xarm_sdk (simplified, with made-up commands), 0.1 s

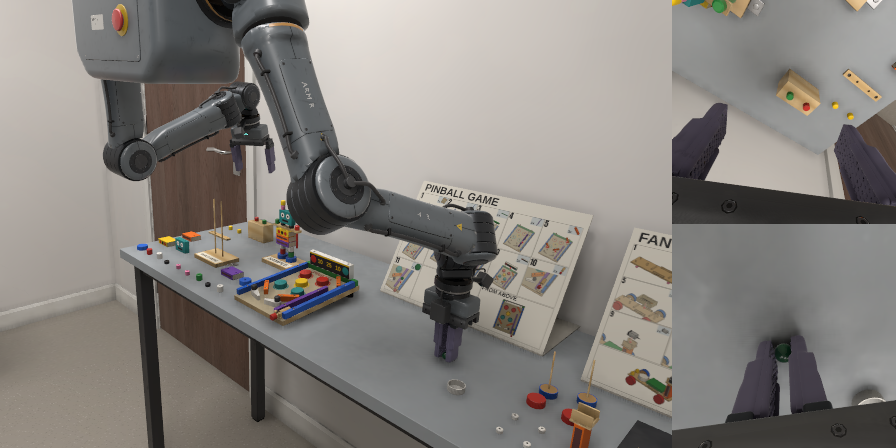R 323 -452 18, 0 0 -100, 0 -100 0, 15. L 434 302 251, 22 7 -97, -43 90 -3, 94. Base. Camera -486 -938 536, 68 67 -28, 71 -71 3
right.set_servo_cartesian([323.2, -452.1, 17.8, -179.9, -0.1, 0.0])
right.set_gripper_position(133)
left.set_servo_cartesian([433.8, 302.1, 251.4, -177.9, 12.9, -153.7])
left.set_gripper_position(850)
base.move(0.0, 0.0, 0.0)

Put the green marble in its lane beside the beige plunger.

right.set_servo_cartesian([323.0, -453.0, 25.8, -179.9, -0.2, 0.0])
right.set_gripper_position(107)
left.set_servo_cartesian([433.8, 302.0, 251.4, -177.9, 12.9, -153.7])
